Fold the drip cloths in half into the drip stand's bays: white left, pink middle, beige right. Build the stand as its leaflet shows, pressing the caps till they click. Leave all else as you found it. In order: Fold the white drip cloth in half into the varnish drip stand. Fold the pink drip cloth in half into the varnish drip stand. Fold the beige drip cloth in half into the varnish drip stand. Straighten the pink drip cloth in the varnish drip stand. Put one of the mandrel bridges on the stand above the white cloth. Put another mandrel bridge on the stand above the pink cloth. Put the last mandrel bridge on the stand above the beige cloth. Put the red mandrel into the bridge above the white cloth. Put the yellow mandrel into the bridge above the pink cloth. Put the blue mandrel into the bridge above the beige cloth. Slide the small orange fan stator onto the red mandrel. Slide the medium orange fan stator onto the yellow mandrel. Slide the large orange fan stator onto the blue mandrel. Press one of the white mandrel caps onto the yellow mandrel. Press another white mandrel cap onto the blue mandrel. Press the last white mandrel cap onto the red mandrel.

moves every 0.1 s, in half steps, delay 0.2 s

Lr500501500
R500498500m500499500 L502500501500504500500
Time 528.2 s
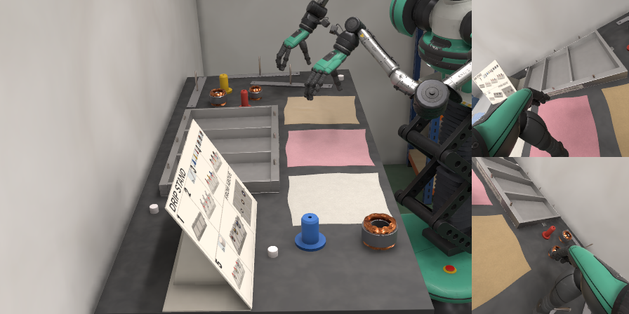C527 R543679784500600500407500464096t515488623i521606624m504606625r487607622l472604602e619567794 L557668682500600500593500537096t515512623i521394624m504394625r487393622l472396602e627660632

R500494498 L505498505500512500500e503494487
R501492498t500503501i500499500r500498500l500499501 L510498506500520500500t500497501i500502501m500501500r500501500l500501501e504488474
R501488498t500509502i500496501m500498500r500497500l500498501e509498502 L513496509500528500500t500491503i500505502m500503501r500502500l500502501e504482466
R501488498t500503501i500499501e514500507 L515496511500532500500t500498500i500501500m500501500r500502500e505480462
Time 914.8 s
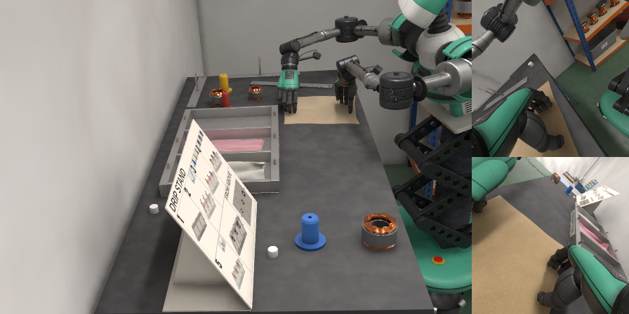C527 R537706743500600500487500401054t515510624i521577625m504580625r487573622l472575609e599658824 L588706737499600501486501401061t516491625i521415625m504415625r487413622l473412609e601651632

R498512500501500498500
L498510499
Lt498502500
hold
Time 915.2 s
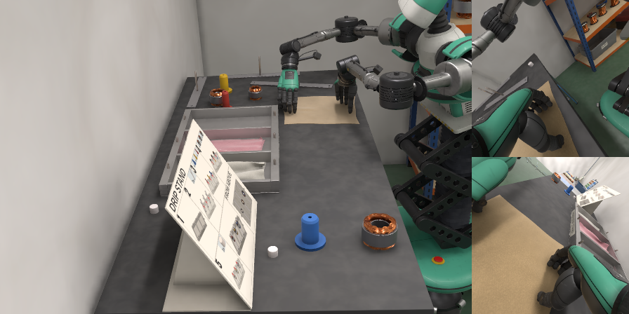C527 R537706743500600500487500401053t515510624i521577625m504580625r487573622l472575609e598658824 L588706737499600501486501401061t516491624i521415625m504415625r487413622l473412609e601651632

Lt497503500m500499500
L500508498
hold
L498508499
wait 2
Ri500501500r500501500l500501500 Lt499498500i500502500m500501500r500505500l500504500
Rt500502500i500503500m500501500r500505500l500505500 Lt500491500i500506500m500503500r500507500l500506500
Rt500501500i500505500m500503500r500509500l500509500 L498510499t501484499i500509500m500505500
Ri500506500m500504500r500509500l501507500 Lt501483499i500509500r500503500l500503500
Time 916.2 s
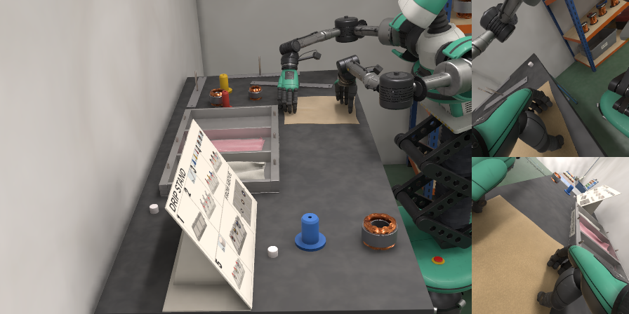C527 R537706743500600500487500401054t515510624i521578625m504580625r487574622l472576609e598658824 L588706737500600501486501401061t515491624i521415625m504415625r487416622l473415610e601651632

Ri500506500l501504500 Lt500486499i500505500m500504500r500503500l500502500
Ri500506500m500504501l500503500 L498508500t500490499i500504500m500504500r500504500l500504500
Ri500506500 Lt500493499r500505500l500504500
Ri500507500m500504501 Lm500503500l500504500
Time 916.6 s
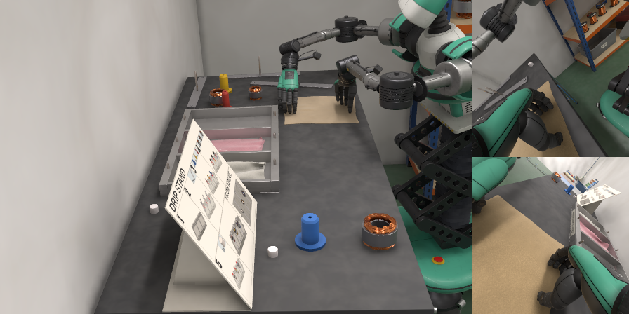C527 R537706743500600501487501401055t515510624i521580625m504581625r487583622l473584609e598658824 L588706737499600501486501401050t515486625i521422625m504419625r487422622l473420609e601651632

Rt500502500i501503500m500502501r500498500l500498500 Lt500497500i500502500l500501500
Lt500499500i500499500m500499500r500497500l500497500
Ri500501501r500499500 Lt500503500i500497500m500498500r500493500l500493500
Rt500503500i500501501 Lt500504500i500496500m500497500r500493500l500493500
Li500496500
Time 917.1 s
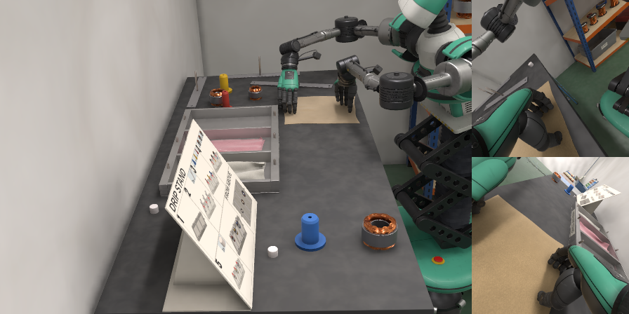C527 R537706743500600500487500401057t515511624i521584625m504582625r487582622l472584609e598658824 L588706737500600501486501401048t515484624i521422625m504421625r487424622l473422609e601651632

R500512500500500500500t500505500i500499500m500500501r500495500l500496500 Lt500505500i500495500m500497500
Rt500509500i500496500m500499500 L498510499
Rt501514499i500493499m500497500 Lt500506500i500495500
Rt501523497i499489499m500495499l500499500 Lt500504501i500497501m500501501r500501500l500502500
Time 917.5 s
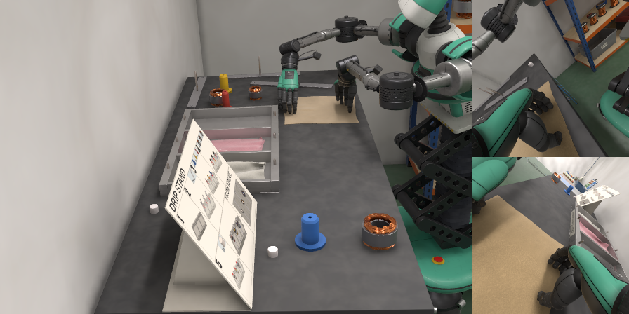C527 R537706743500600500487500401057t515511624i521584626m504581625r487580622l472581609e599658824 L588706737500600501486501401050t515485624i521420625m504419625r487418622l472416609e601651632

Rt502529495i499486499m500493499r500499500l500498500
Rt502530493i500486498m500490499r500496500l500496500 Lt500502501i500499500m500500501r500504500l500504500
R499510502t501513497m500492499r500493500l500493500 L500510498t500491499i500505499m500502499r500506500l500505500
Rt500499501i500491499m500494500r500492500l500492500 Lt501482497i500510499m500505499
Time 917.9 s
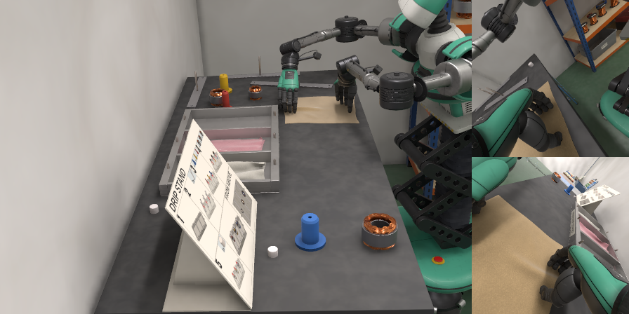C527 R537706742500600500487500401027t516534621i520575625m504575624r487577622l472579609e598658824 L588706737500600502486502401050t515485624i521420626m504419626r487419622l473418609e601651631

R500512506t499492503m500496500r500492500l500492500 L500508498t501478496i500512499m500507499l500503500
Rt499491503i500496500m500498501 Lt501481497i500509499r500503500l500503500
Rt499493502r500496500l501497500 L498508500t500495499m500505499r500506500l500505500
Rt499495502i500497500m500501501r500499500l500499500 Lt500502501i500506499m500503500r500504500
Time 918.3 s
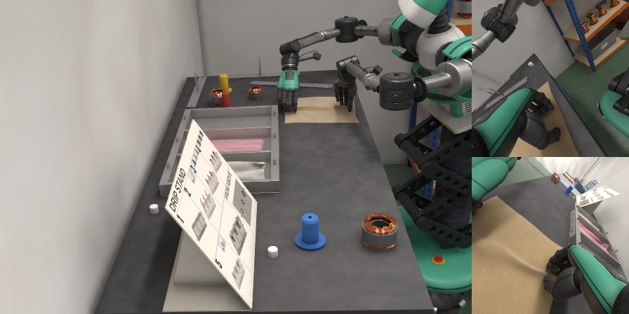C527 R537706742500600499487499401018t516536621i521571625m504568624r487567622l472569609e599658824 L588706737500600502486502401028t516467622i521426625m504424625r487425622l472423609e601651631

R499514504t500492501i500499500m500504500r500505500l500504500 L499508496t499509502i500502500m500501500r500500499l500500499
Rt500488501i500503500m500507500r500510500l500509500 Lt499514503i500498501m500498501r500495500l500496500
R499512504t500487501i500504500m500508500r500510500l500510500 Lt499514502i500497501m500497501r500495500l500495500
Rt499487502m500507501 Lt500512502
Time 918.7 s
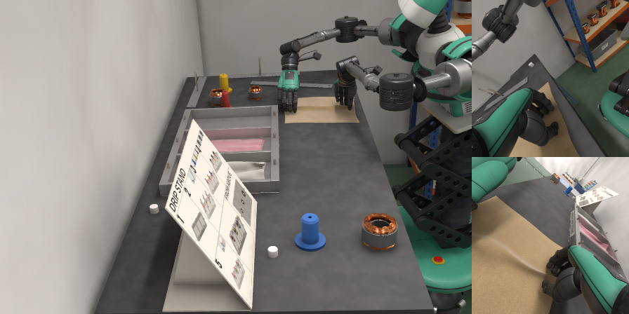C527 R537706742500600499487499401024t515531623i521572625m504568625r487566622l472568609e599658824 L588706738500600502486502401026t516468622i521427625m504427624r487429622l472427609e601652631

Rt499487502i500504501m500505501 Lt500512501i500497500l500498500
Rt499486502i500505501m500504501 Lt500512501i500496500m500498500
Rt499485502m500504501 Lt500513501
Rt500485501 Lt500513501
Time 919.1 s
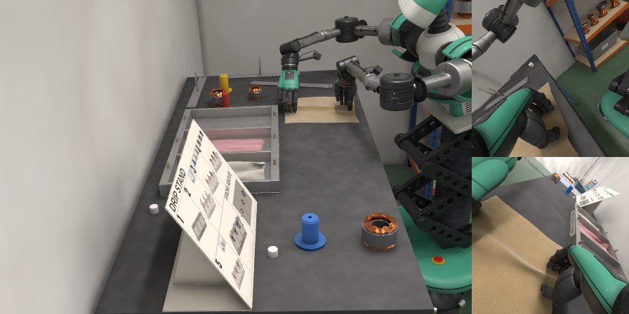C527 R537706742500600500487500401035t515524623i521574625m504575625r487576622l472578609e598658824 L588706737500600502486502401036t515477623i521426625m504425625r487424622l472422609e601651631

Rt500485501 L498510499t500513502i501496501
Rt500493501i500499500m500499501r500498500l500499500 Lt501502501i500499500r500504500l500505500
R499514504500500498500t500502500i500498500m500499500r500495500l500495500 Lt501494500i500503500m500502500r500505500l500506500
Rt500509499i500495500m500498500 Lt501487497i500507499m500504499
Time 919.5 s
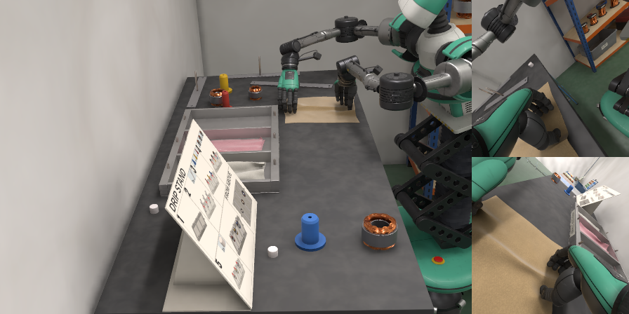C527 R537706742500600500487500401042t515520624i521577626m504577625r487576622l472578609e598658824 L588706738500600502486502401041t515480624i521424625m504423625r487424622l472422609e601651632

R499512504t501515497i500492499m500496499 Lt501485497i500509499m500505499
Rt502523494i500489497m500493498 L500508498t502478494i500514498m500506499r500502500l500501500
Rt502522494i500488497m500492498r500498500l501498500 L499508496t501486496m500505499r500503500l500502500
Rt501515495i500486497m500493499r500497500l501497500 Lt501491498i499513498m500505500r500504500l500504500
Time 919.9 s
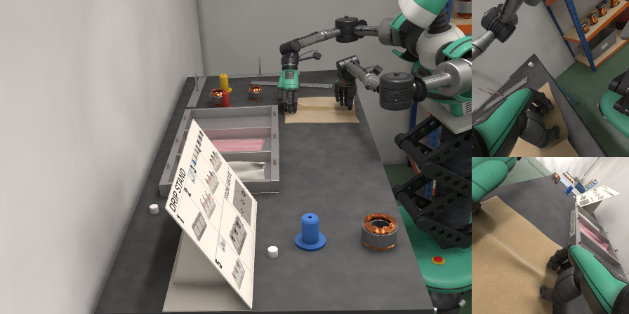C527 R537706743500600500487500401036t515524624i521574626m504576625r487572622l472573609e598658824 L588706738500600502486502401029t516470622i521425625m504427624r487429622l472427609e601651632

R500510506t500504499i500490498m500496500r500496500l500496500 L499510496t498518505i500501500m500499501r500499500l500499500
R500500500500500500500t500499501i500492499m500497500r500495500l500495500 L498500500500500500500i500499501
Rm500498500 Lt499517504m500497501
Rt500500501i500496500m500497500r500497500l500497500 Lm500499501
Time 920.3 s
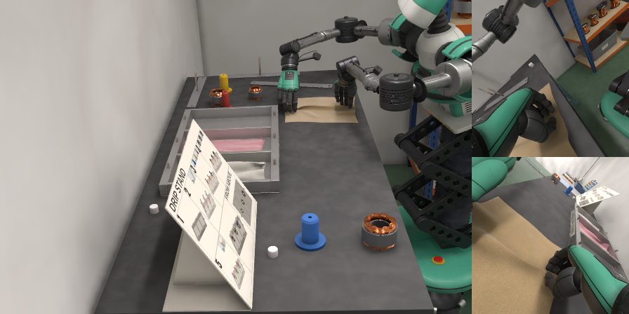C527 R537706742500600499487499401005t517547618i521566624m504567623r487568622l473570609e598659824 L588706738500600503486503401013t516460621i521431625m504432624r487432622l472430609e601652631

Rt500502500i500497500m500497500r500497500l500497500 Lt500506501
Rt500503500m500497500 Lt500506501i500499500
Rt499500501r500497500l500497500 Lt500506501
Rt499497502i500499500m500500501r500497500 Lt500506501
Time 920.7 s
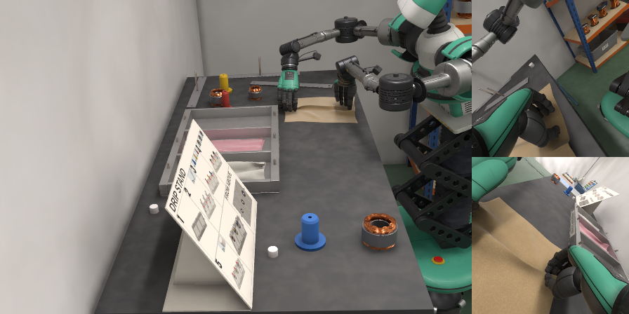C527 R537706742500600499487499401002t517545619i521560623m504564624r487564622l472566609e599659824 L588705738500600503486503401029t515474624i521430626m504429625r487429622l472427609e601652631

Rt499496502i500500501l500498500 Lt500507501i500498500r500499500
Rt499493503i500502501m500501501r500501500l500501500 L501502498i500499500
Rt499488503i500503501m500499501r500503500l500502500 L501500498t500508501i500499500m500499500r500499500l500499500
Ri500503501 L500498498
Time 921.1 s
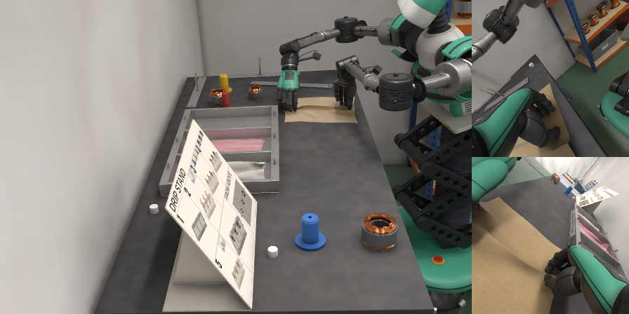C527 R537706742500600499487499401004t516542621i521560624m504563624r487560622l472563609e598658824 L588705738500600503486503401031t515475624i521429626m504429626r487429622l472427609e601652632

Rt499497502i500500501r500497500l500497500 L500496500t500508500i500499500m500498500r500498500l500498500
Ri500497500m500496500 L500494500498500500500
Rt500502501i500496500m500496500r500494500l500494500 L500494500t500500499i500498500m500498500r500498500l500498500
Rt500504500i500496500m500495500r500494500l500494500 L500494500t500496500
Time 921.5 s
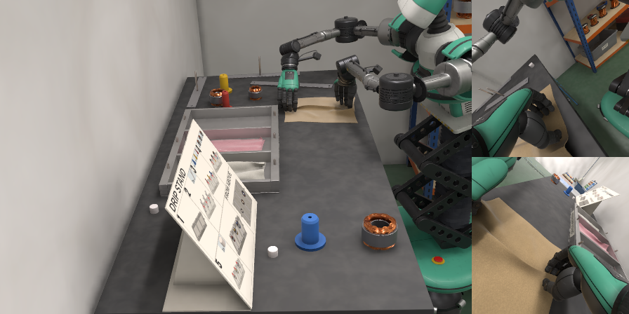C527 R537706742500600499487499401011t515535624i521561625m504562625r487561622l472563609e598658824 L588705738500600502486502401040t515483625i521428626m504428626r487427622l472426609e601651632

Rt500505500i500496500m500496500r500494500l501494500 L500496500t500498500i500497500m500498500r500498500l500497500
Ri500496500m500496500r500494499l501494500 L500494500t500499500i500498500
Rt500506499i500496500m500495500r500494499l500494500 L498494500498500499500t500502500i500497500m500497500r500497500l500497500
Rt499502499i500496500m500495500r500494500l500494500 L498494500t500503500i500497500m500496500r500496500l500497500
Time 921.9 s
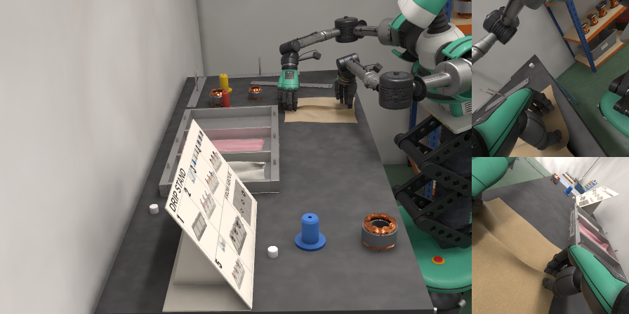C527 R537706742500600499487499401004t516537625i521556625m504556625r487554622l472555609e598658824 L588704738500600501486501401041t515482625i521425626m504426626r487425622l472423609e601650632

Ri500495500m500495500 L500496498500500500500t500502500m500497500r500497500
R500500498i500495499m500495500 L499496496t500504500i500496500m500496500r500496500l500496500
R500496498i500494499m500495500 L497496497t500502500i500498500m500498500r500498500l500498500
R500492500t501516495i499492497m500497498 L497496497t500505500i500495500m500496500r500496500l501495500
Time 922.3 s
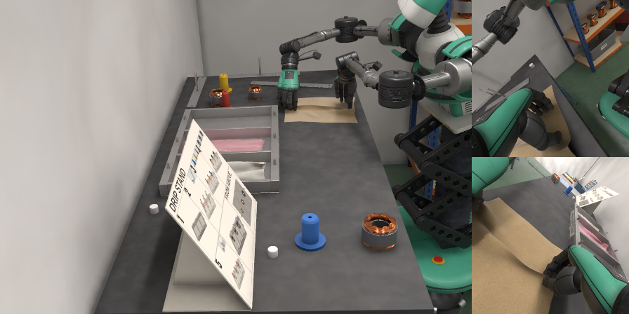C527 R537706742500600499487499401000t515537625i521552626m504551626r487547622l472549610e598658824 L588703737500600501486501401047t515484624i521422626m504422626r487421622l472420609e601650632

R500488500t503529488i498486494m501494496 L497496497t500502500i500498500m500498500r500498500l501498500
R500488500t505538481i498481491m501491494 L499496496t500505500i500495500m500495500r500495500l500496500
R500488500 L499496496t500502500i500498500m500498500r500498500l500499500
R500490500 L499498496t500504500i500496500m500496500r500496500l500497500
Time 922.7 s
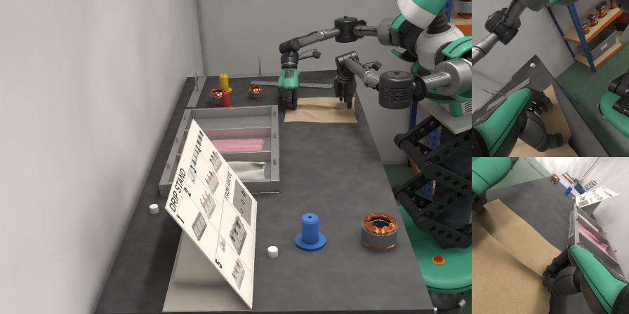C527 R537704742500600499487499401000t515539625i520551626m504549625r487547622l472548609e598658824 L587702737500600501486501401055t515488625i521418626m504418626r487418622l473415609e601650631

R500490500
Ri499479490
hold
hold
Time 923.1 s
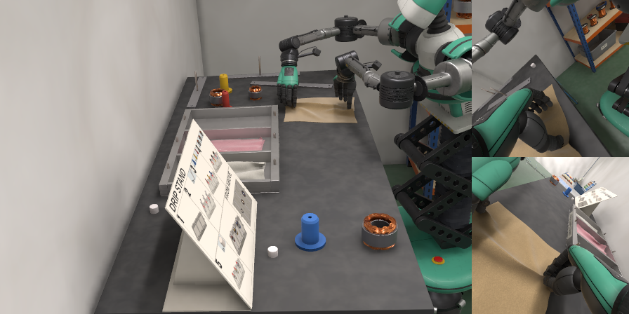C527 R537702742500600499487499401000t514540624i520551626m503549625r487547622l472548609e598657824 L587701736500600501486501401063t515492625i521414626m504414626r487413622l472411609e601650631

hold
L499498496t500502500i500498500m500498500r500498500l500498499
L500496494t500503500i500497500m500497500r500497500l500497499
L499496490t500505500i500495500m500495500r500495500l500495498
L498498486t500503500i500498500m500498500r500497500l500496499
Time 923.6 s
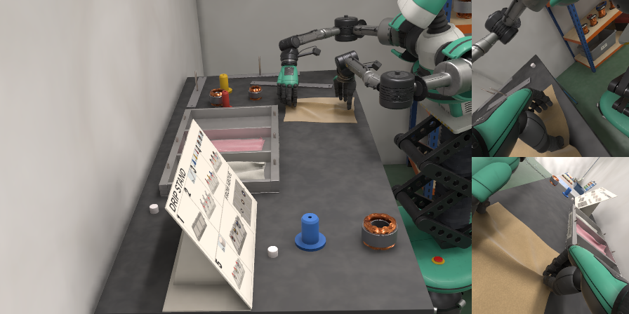C527 R537702742500600499487499401000t515540624i521551626m503549625r487547622l472548609e598657824 L587701736500600501486501401066t515493625i521412626m504412626r487412622l473412609e602650630

L500498484t500507500i500494500m500493500r500493500l499493497
L500498485t500504500i500497500m501497500r501497500l499496498
L499504490t500507500i500493500m501493500r501494500l500494497
L499510494l500497499
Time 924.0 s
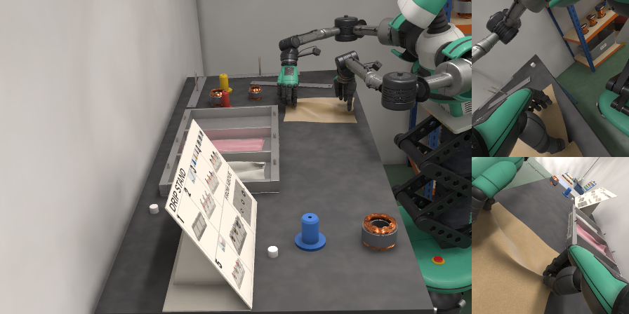C527 R537702742500600499487499401000t515540624i521551626m503549625r487547622l472548609e598657824 L587701733500600501486501401075t515498625i521408626m503408626r487407622l473407608e603650628

L499514496l500497499
L500514498
L502510500
L502508500e500496500
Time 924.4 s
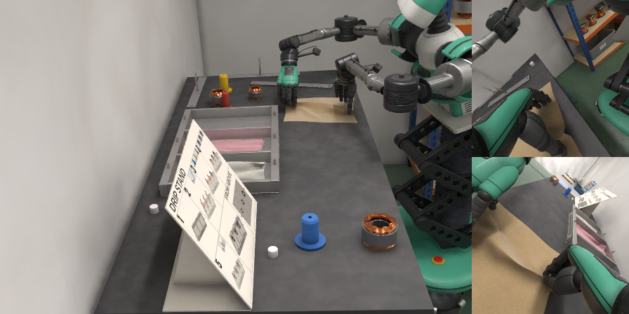C527 R537702742500600499487499401000t515540624i521551626m503549625r487547622l472548609e598657824 L587703731500600501486501401089t514505625i521401626m504401626r488401622l472401605e603652627

hold
hold
hold
L500500500
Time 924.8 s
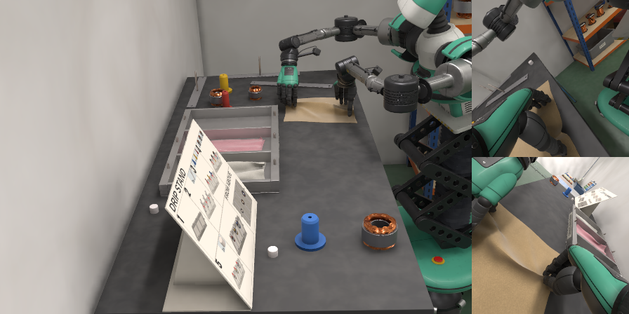C527 R537702742500600499487499401000t515540624i521551626m503549625r487547622l472548609e598657824 L587704731500600501486501401089t514505625i521401626m504401626r488401622l472401605e603651627

L500504500
L500506500
L500506500
L500506500
L500508500
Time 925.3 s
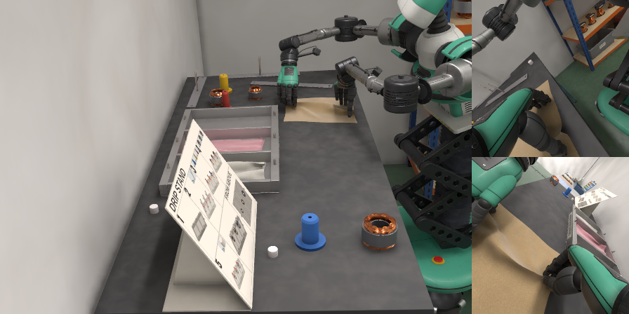C527 R537702742500600499487499401000t515540624i521551626m503549625r487547622l472548609e598657824 L587705731500600501486501401089t514505625i521401626m504401626r488401622l472401605e603652627

hold
Lt501500500m499499500
hold
hold
Lm499499500
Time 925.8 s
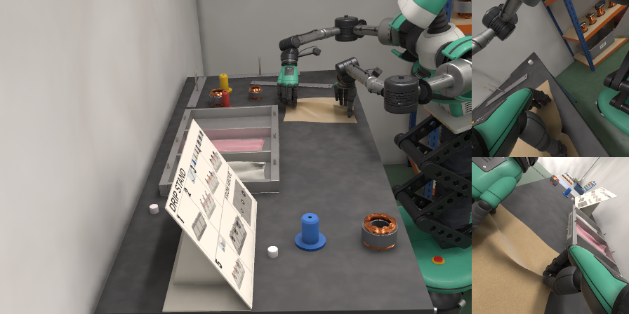C527 R537702742500600499487499401000t515540624i521551626m503549625r487547622l472548609e598657824 L587706731500600501486501401089t515506624i521401626m504402625r488401622l472401605e603652627

L500506500
hold
Lt501499500
Lm499498500
hold
Li499500499
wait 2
Lt502500500i500498500m499496500r500498500l500499499
hold
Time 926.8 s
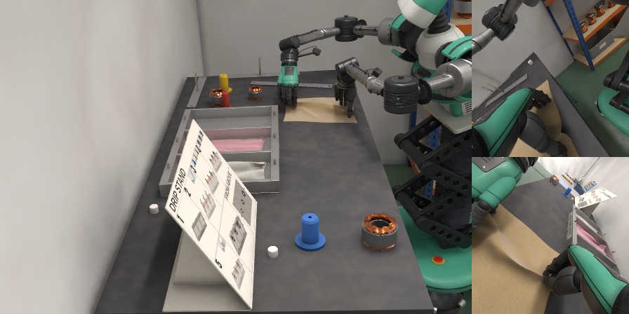C527 R537702742500600499487499401000t515540624i521551626m503549625r487547622l472548609e598657824 L587706732500600501486501401089t515506624i520402625m504402625r488401622l472401605e603652627

hold
L500506500t502500501m499495501
hold
hold
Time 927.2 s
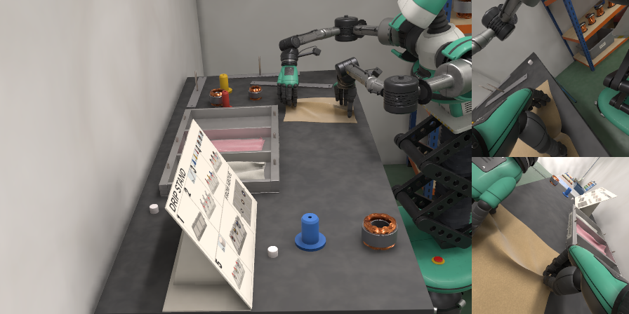C527 R537702742500600499487499401000t515540624i521551626m503549625r487547622l472548609e598657824 L587706731500600501486501401091t515506624i520399625m504401625r488400622l473403606e603652627

Lt502502500i501499501m499495500r500499500l499496498
R500500500 Lt501503499
Lt501505498i500499500m499493499r500497499l499495498
Lt502506498i500499500m499493499
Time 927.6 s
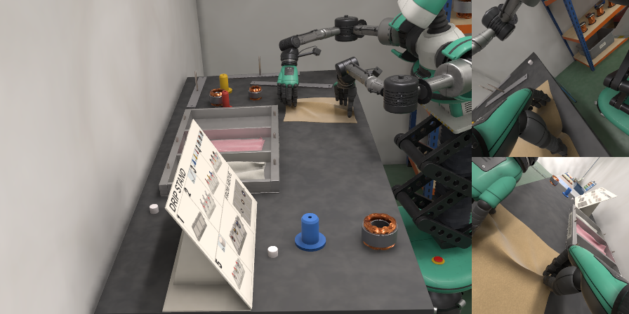C527 R537702742500600499487499401000t515540624i521551626m503549625r487547622l472548609e598657824 L587706732500600501486501401091t515505625i521399625m504400626r488399622l473403606e603652627

L501506498t501506498i500498499m500491499r500497500l500496498
L500504500t501505498m500491499
L500504502m500492499
L500506502i500499500
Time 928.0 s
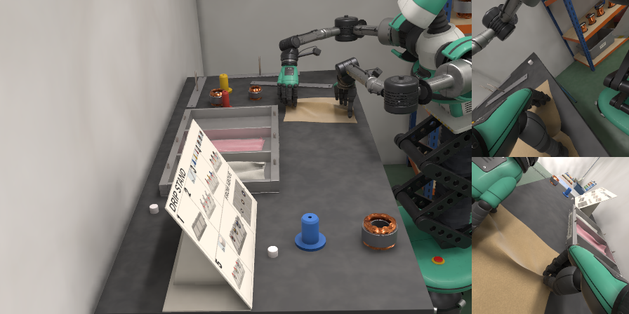C527 R537702742500600499487499401000t515540624i521551626m503549625r487547622l472548609e598657824 L587706731500600501486501401096t516511623i521397625m503396625r488395622l472398603e604652627

Lt499499501
Lt499498501m500497500
Lt499497501
L502506500m500499500
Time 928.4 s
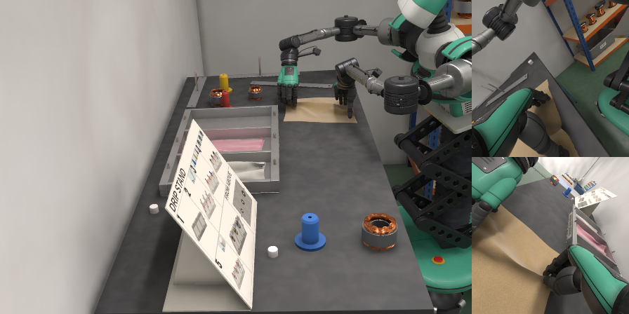C527 R537702742500600499487499401000t515540624i521551626m503549625r487547622l472548609e598657824 L587706731500600502486502401096t516513622i521396625m504393625r488395622l472397603e604652627

L502508500t498498500i500499499m500498500r500499500l500499500
Li500499500
hold
L500506502m501499501
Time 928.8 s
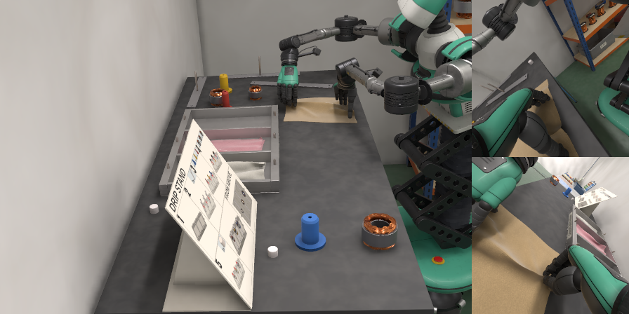C527 R537702742500600499487499401000t515540624i521551626m503549625r487547622l472548609e598657824 L587706731500600502486502401096t515512623i521395624m503392625r488394622l472398603e604652627

Lm501500501
Lt499497501
L502508500
Lt500497500m500500501
Lt500496500
Lm500501500
L502506500
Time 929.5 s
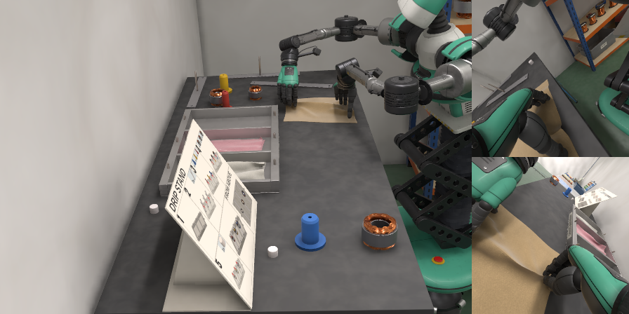C527 R537702742500600499487499401000t515540624i521551626m503549625r487547622l472548609e598657824 L587706731500600502486502401096t515508623i521395624m504393625r488394622l472398603e604652627

hold
Lt501499501m501502501
L502506500
hold
L502508500t502499500m501502501
hold
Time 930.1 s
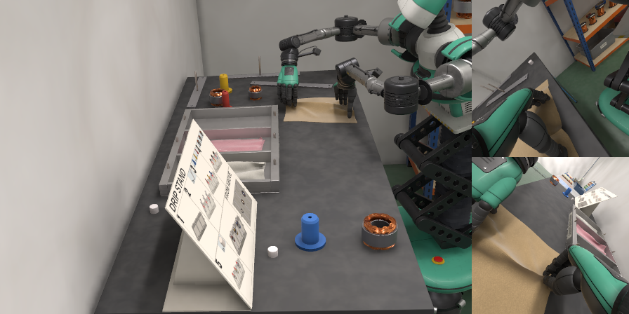C527 R537702742500600499487499401000t515540624i521551626m503549625r487547622l472548609e598657824 L587706732500600502486502401096t515508623i521395624m504393625r488394622l472398603e604652627

Lm500503501
L502506500
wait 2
L501508498
hold
Lm500503501
L502506500
Lm500504500
hold
L501508498
Lt502498501
L501506498m501504501
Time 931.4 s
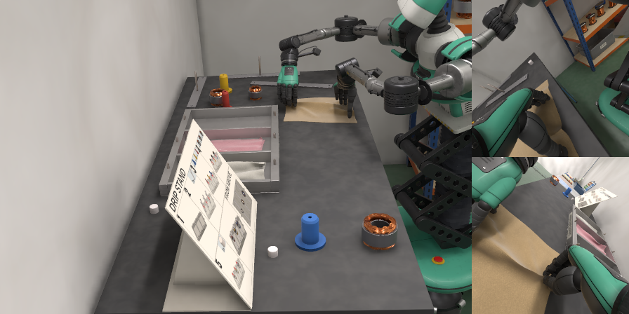C527 R537702742500600499487499401000t515540624i521551626m503549625r487547622l472548609e598657824 L587706732500600502486502401096t515509623i521395624m504394625r488394622l472398603e604653627

hold
Lm501504502
L501508498
Lm500505502
hold
L502508500
Lm500505501
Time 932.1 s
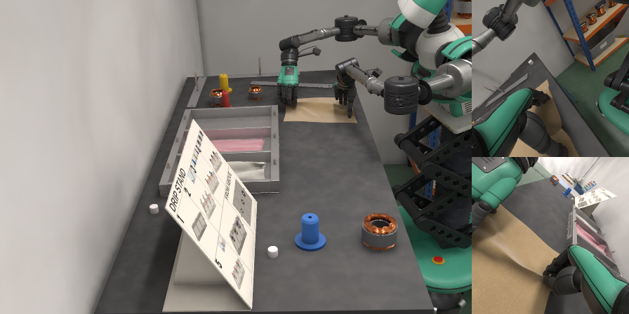C527 R537702742500600499487499401000t515540624i521551626m503549625r487547622l472548609e598657824 L587706732500600502486502401096t516508623i521395624m504395626r488394622l472398603e604653627

L501508498
L501506498
hold
L501508498
hold
hold
hold
L501506498
Lm500504500
hold
L501508498
hold
hold
hold
Lm500505501
hold
Lm500505502
L501506498
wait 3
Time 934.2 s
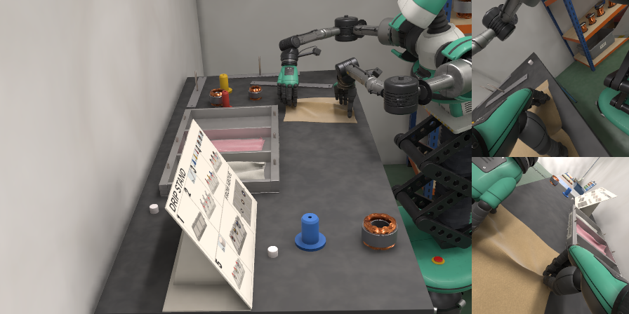C527 R537702742500600499487499401000t515540624i521551626m503549625r487547622l472548609e598657824 L587706732500600502486502401096t516508623i521395624m504394625r488394622l472398603e603652627

Lm501505501
hold
hold
hold
hold
hold
hold
hold
Lm500504500
hold
hold
Lm500504501
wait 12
Lm500504502
hold
hold
hold
hold
hold
